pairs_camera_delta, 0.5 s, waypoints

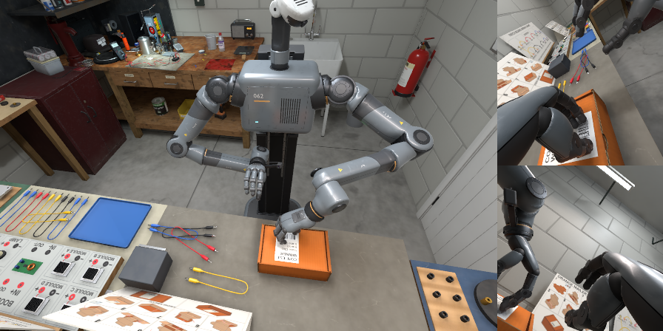R 31 102 845, -9 93 -35, -14 -36 -92, 47, tips 17 15 124, 26 78 125, 6 78 125, -15 79 121. L 137 230 816, 1 71 70, 99 -10 9, 27, tips 17 -24 124, 25 -68 124, 6 -68 124, -14 -68 121. Base. Camera 831, -4 -71 -70

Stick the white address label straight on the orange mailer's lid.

R: position x=+0 y=+1 z=+0 rotation rx=+0.1 ry=+0.0 rz=+0.0 grip=+1 thumb thumb_x=+0 thumb_y=+0 thumb_z=+0 index index_x=+0 index_y=+0 index_z=+0 middle middle_x=+0 middle_y=+0 middle_z=+0 ring ring_x=+0 ring_y=+0 ring_z=+0 | L: position x=+1 y=-13 z=-13 rotation rx=+0.3 ry=-0.1 rz=+0.1 grip=+1 thumb thumb_x=+0 thumb_y=+0 thumb_z=-1 index index_x=+0 index_y=-2 index_z=+0 middle middle_x=+0 middle_y=-2 middle_z=+0 ring ring_x=+0 ring_y=-2 ring_z=+0 | base forward=+0 left=+0 turn_left=+0.0
